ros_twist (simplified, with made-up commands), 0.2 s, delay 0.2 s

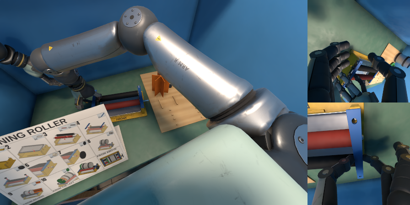R 602 97 921, 21 -3 -98, 24 97 2, 12, tips 0 -16 144, 23 77 146, 0 14 146, -23 88 141. L 758 189 1010, 17 -51 -85, 27 -80 53, 38, tips 0 29 145, 23 -27 147, 0 -27 147, -23 -27 146. Base. Head -27 54. Camera 122 -31 1415, 53 -27 -81, -45 -89 0

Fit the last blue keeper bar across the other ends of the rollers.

right_twist: {linear: {x: 0.000, y: -0.001, z: -0.008}, angular: {x: 0.00, y: 0.00, z: 0.00}}
right_gripper: {position: 0.001}
right_thumb: {thumb_x: 0.000, thumb_y: 0.000, thumb_z: 0.000}
right_index: {index_x: 0.000, index_y: 0.000, index_z: 0.000}
right_middle: {middle_x: 0.000, middle_y: 0.000, middle_z: 0.000}
right_ring: {ring_x: 0.000, ring_y: 0.000, ring_z: 0.000}
left_twist: {linear: {x: 0.000, y: 0.000, z: 0.000}, angular: {x: 0.00, y: 0.00, z: 0.00}}
left_gripper: {position: 0.039}
left_thumb: {thumb_x: 0.000, thumb_y: 0.000, thumb_z: 0.000}
left_index: {index_x: 0.000, index_y: 0.000, index_z: 0.000}
left_middle: {middle_x: 0.000, middle_y: 0.000, middle_z: 0.000}
left_ring: {ring_x: 0.000, ring_y: 0.000, ring_z: 0.000}
cmd_vel: {linear: {x: 0.000, y: 0.000}, angular: {z: 0.00}}
head: {pan: 0.00, tilt: 0.00}
